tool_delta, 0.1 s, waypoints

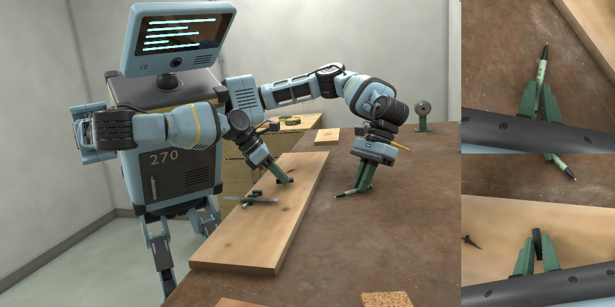R 104 329 966, 58 82 -2, -3 0 -100, 13. L 292 355 898, -47 87 -17, -36 -1 93, 10. Camera 370, -3 24 97, 99 14 0

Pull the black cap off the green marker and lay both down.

R496500505500500500487 L500501500500500500490
